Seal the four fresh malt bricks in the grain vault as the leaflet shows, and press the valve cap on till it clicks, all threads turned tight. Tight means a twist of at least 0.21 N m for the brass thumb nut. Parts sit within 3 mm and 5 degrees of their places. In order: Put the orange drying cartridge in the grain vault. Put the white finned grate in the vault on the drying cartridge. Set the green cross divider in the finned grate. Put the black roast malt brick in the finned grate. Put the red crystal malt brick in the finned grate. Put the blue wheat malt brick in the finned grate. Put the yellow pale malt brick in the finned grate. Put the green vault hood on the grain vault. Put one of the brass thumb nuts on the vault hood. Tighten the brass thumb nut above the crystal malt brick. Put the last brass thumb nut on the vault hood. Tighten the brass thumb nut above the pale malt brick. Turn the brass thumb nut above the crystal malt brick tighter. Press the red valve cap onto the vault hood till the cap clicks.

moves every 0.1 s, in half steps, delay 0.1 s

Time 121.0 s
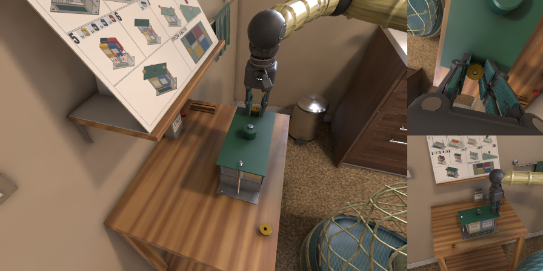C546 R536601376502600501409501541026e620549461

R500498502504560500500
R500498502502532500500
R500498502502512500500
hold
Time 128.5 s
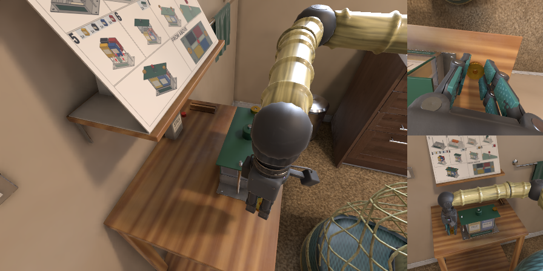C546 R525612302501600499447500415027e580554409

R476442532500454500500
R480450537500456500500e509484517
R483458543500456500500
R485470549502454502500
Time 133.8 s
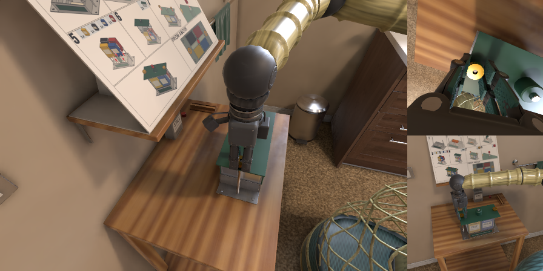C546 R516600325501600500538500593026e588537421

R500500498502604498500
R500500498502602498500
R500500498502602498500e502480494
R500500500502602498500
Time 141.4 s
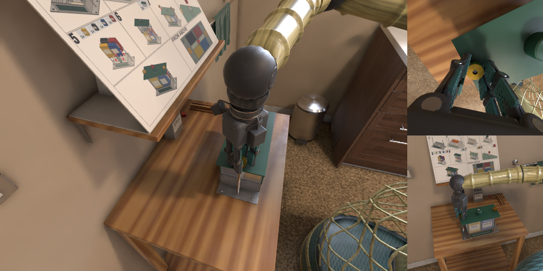C546 R516600325501600500592500539027e588532421

R500500498502586498500e502484494
R500500498502564498500
R500500498500538498500
hold
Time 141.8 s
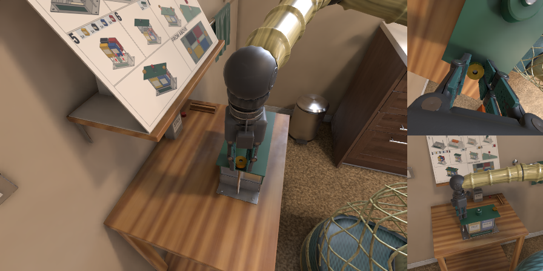C546 R516600325500600500599500483027e589528420

hold
R500500500500500500500
hold
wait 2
R500500498500498500510
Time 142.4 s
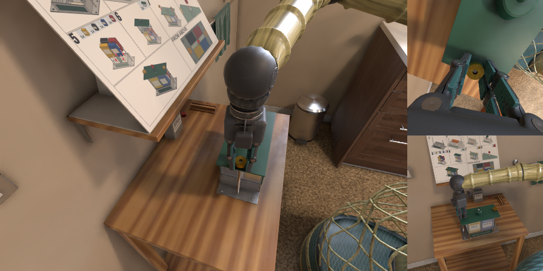C546 R516600325500600500598500480027e589528420

R500500498500494500500
R500500498500488498500
R500500500500466500500
R500500500500442500500
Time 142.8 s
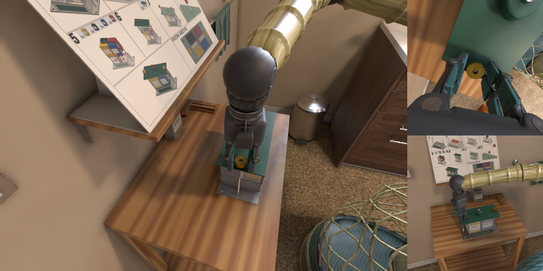C546 R516600325501600500599499488037e589528419

R502500502500420500500
R500500500500406500500
R500500500500398502500e496526504
R500500500500398502500
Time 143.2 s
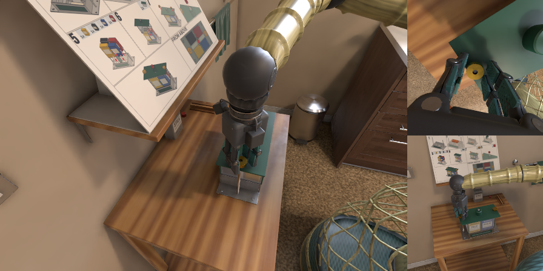C546 R516600325501600500588499548037e588531420

R500500500500398500500
R500498500500398500500
R502500498500396500500e498524506
R500500500500398500500
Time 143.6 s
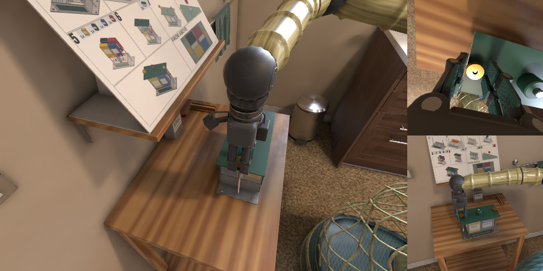C546 R516600325501600501529499596037e588535421

R500500500500398502500
R500500500500398502500
R502500500500398500500
R500500500500396500500e498520502
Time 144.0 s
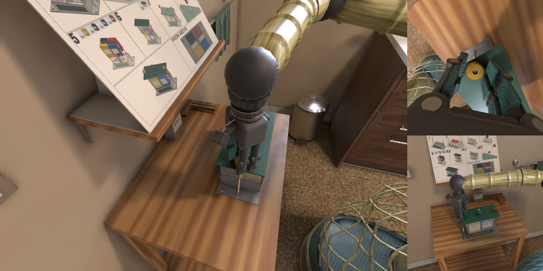C546 R516600325500600501454499589037e588539422

R500500500500396500500
R500500500500398500500
R500500498500398500500
R500500498500398500500
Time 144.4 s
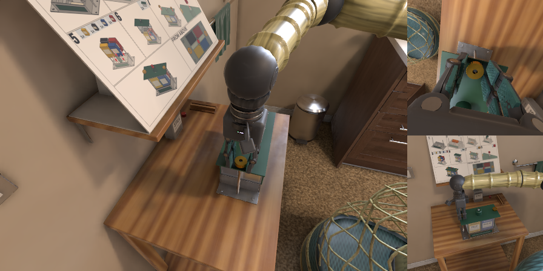C546 R516600325500600500405500530037e587542422

R500500500500398500500e500518504
R500500500500398502500
R500500500500398502500
R500500500500398500500
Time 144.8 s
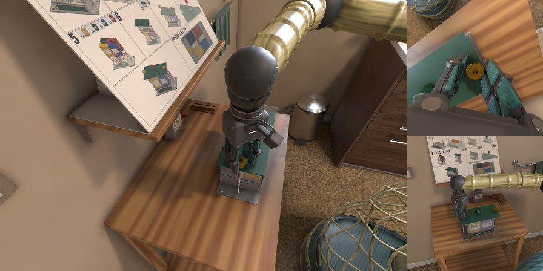C546 R516600325500600500411500455037e587545422

R502500500500396500500e498514500
R500500500500398500500
R500500500500398500500
R500498498500398500500
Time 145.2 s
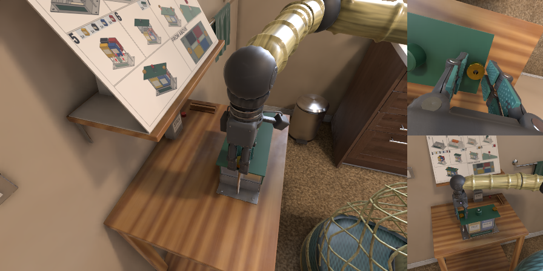C546 R516601325500600500467500405037e587548422

R502498498500396502500e498510498
R500500500500400502500
R500502502500418500500
R500500500500440500500
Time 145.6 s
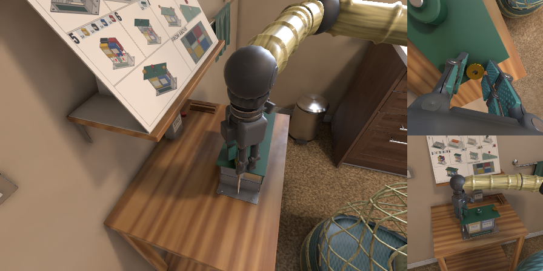C546 R516600325500600500541500409037e587549422

R500500498500468500500
hold
hold
R502500500500502500482
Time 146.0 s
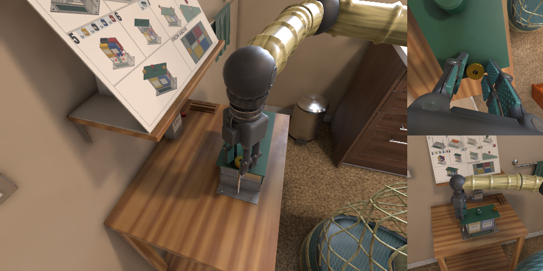C546 R516600325501600500559499419037e587550422

R502500500500506500500
R500500500500514500500
R500500500500526500500e500502500
R500500500500548500500
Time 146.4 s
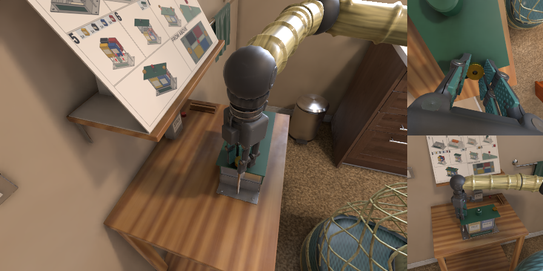C546 R516600325501600500552499415027e587549422

R500500500500570500500
R500500500500588498490e500496500
R500500500500600498500
R500500500502602498500e500492498
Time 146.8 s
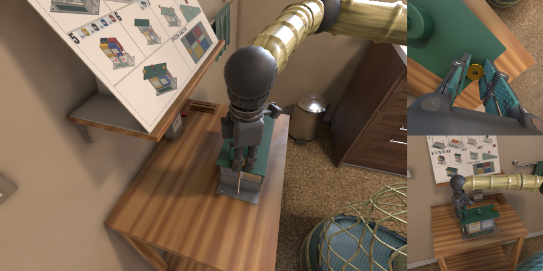C546 R516601325501600499499499400026e587549422

R500500500500604498500
R500500500500604498500
R500500502502602498500e500490498
R500500502502604498500
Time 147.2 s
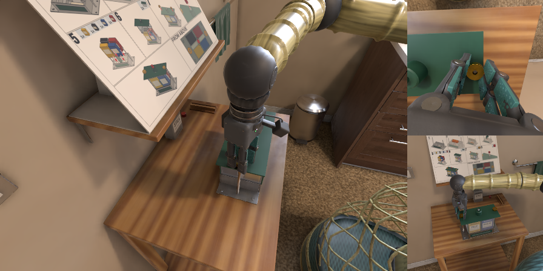C546 R516601325500600499429500430026e587546422

R500500502502604498500e500490498
R500500502502604498500
R500500502500602498500
R500500502500604496500e500490498
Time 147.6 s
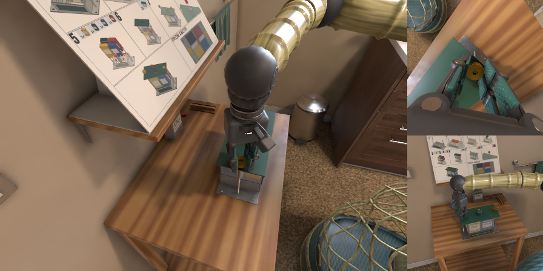C546 R516601325500600499400500500026e587544422

R500500502500604496500
R502500502502604496500e500486496
R502500502502604496500
R502500500500602498500e500486496
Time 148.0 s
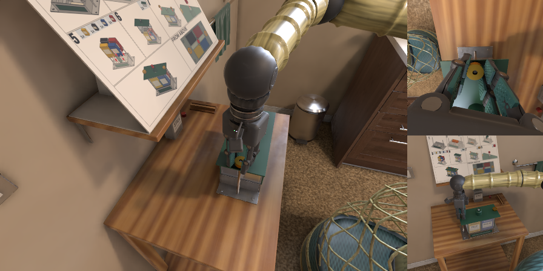C546 R516601325500600500429500571026e588542422

R502500500500602498500
R502500500500604498500e502490500
R502500500500604498500
R502500500500602496500
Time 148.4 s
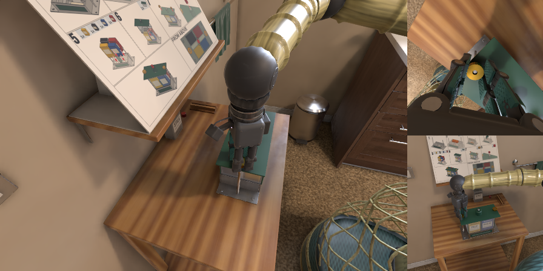C546 R516601325500600500499500600026e588538422

R502500500500602496500
R502500500500604498500e502480496
R502500500500604498500
R502500500500602498500e502482496
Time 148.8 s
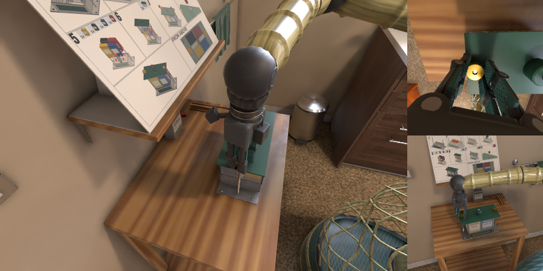C546 R516601325500600499570500571026e589534421

R502500498502602498500
R502500498502602498500
R502500498500586498500e502484496
R502500498500566498500
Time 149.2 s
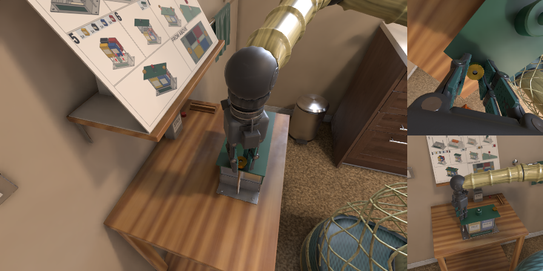C546 R516601325500600500600501504026e589529420

R500500498500538498500
R500500498500514498500
hold
hold
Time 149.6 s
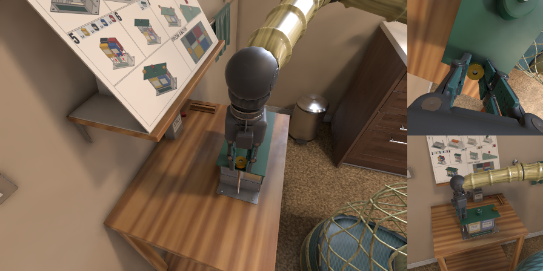C546 R516601325499600500598501480026e589527420

R500500498500494498510
R500500498500486498500
R500500498500466498500
R500498500500442500500
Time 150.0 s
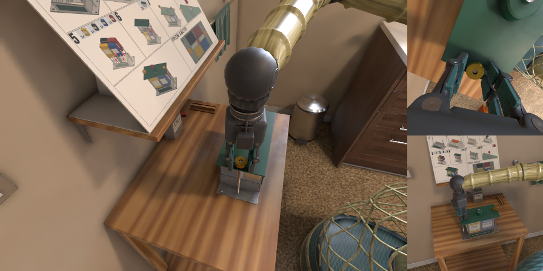C546 R516601325500600500599500488037e589527419

R500498502500420500500e498520506
R502500502500406500500
R500502500500398500500
R500500500502396502500e494524500
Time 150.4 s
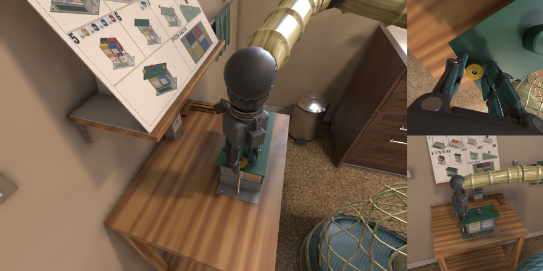C546 R516601325501600500587499548036e589531420

R500500500502398502500
R500500500500398500500
R500500500500398500500
R500500500500398502500
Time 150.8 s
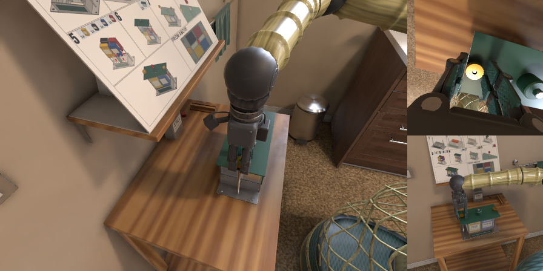C546 R516601325500600501528499596036e588535421

R500500500500398502500e498520504
R500498500502396502500
R500500498502396500500
R502500498502398500500
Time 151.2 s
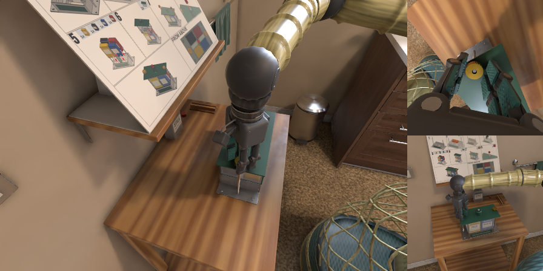C546 R516601325499600501453499588036e588539422

R500500500500398500500e500520506
R500500502500398502500
R500500500500398502500
R500500498500398500500
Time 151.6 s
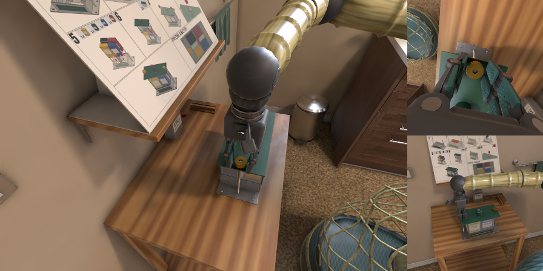C546 R516601325498600500405498530036e588542423

R500500498502398500500e498516500
R500500500502398502500
R500500500500396502500
R500498500500398500500
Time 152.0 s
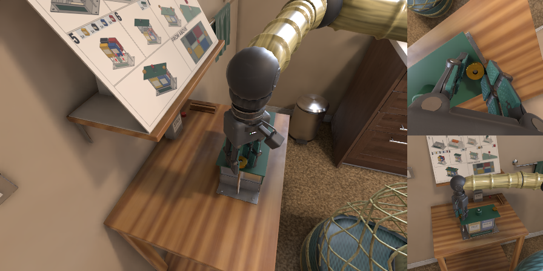C546 R516601325498600500411498455036e588545423

R500500500502398500500e498516500
R500500500502398500500
R502502500500396500500
R502498500500396502500
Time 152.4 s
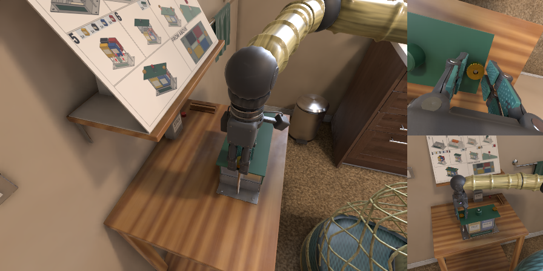C546 R516601325499600499459499409036e587547423

R500498500500398502500
R500500500502402502500e498512498
R500502500502418500500
R500500500500440500500
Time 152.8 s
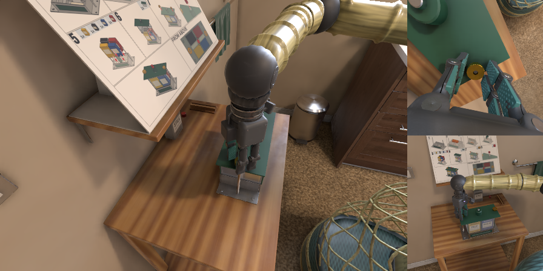C546 R516601325500600499534499406036e587549423

R500498498500468500500
hold
hold
R500502500500500500500
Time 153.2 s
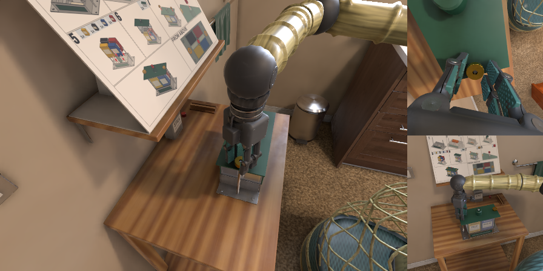C546 R516601325500600499559499419036e587550423

hold
R500500500500500500482
R500498500500502500500
R500500500500506500500
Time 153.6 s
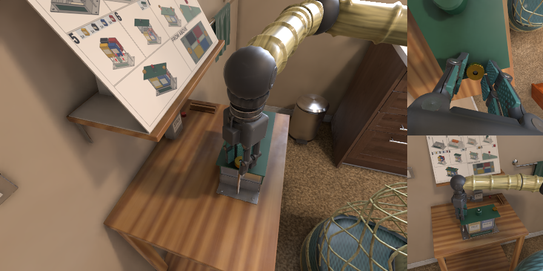C546 R516601325500600499559499419029e587550423

R500500502500514500500
R500500502500526500500
R500500502500548500500
R500500502500570498500e500498500
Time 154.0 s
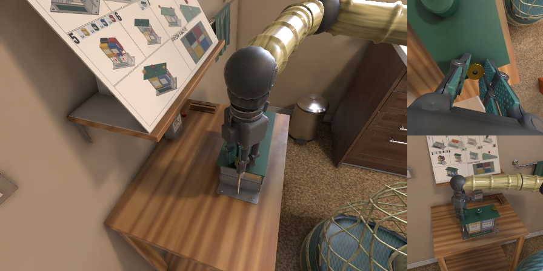C546 R516601325500600499546499411027e587549423

R500500502500588498500
R500500502500600498500
R500500502500604498500e500490498
R500500502500606496500
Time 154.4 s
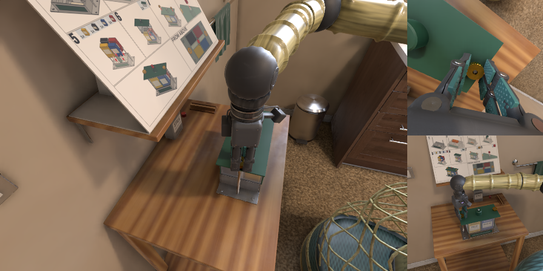C546 R516601325500600499490499400027e587547423

R500500502500606496500e500492498
R500500502500604498500
R502500502502604498500e500490498
R502500502502606498500
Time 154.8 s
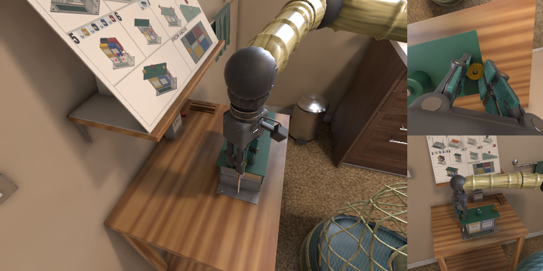C546 R516601325500600499417499444027e587545423

R500500502500604496500
R500500502500604496500e500492498
R502500502500604496500
R502500502500604496500
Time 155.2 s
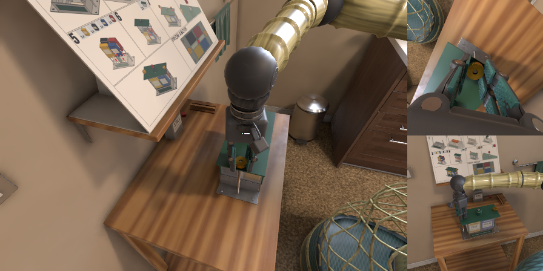C546 R516601325500600499400500509027e588543423

R502500500500606496500
R502500500500606496500e500488496
R502500500500604496500
R502500500500604496500
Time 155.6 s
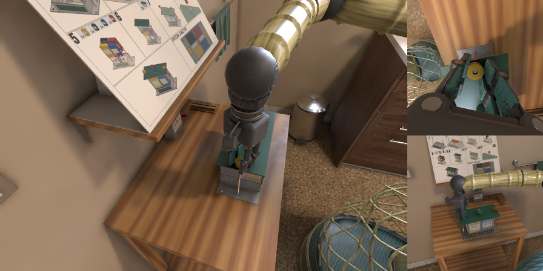C546 R516601325499600499443500582027e588540422

R502500500500604496500e502490500
R502500500498604496500
R502500500498604496500
R502500500500606496500
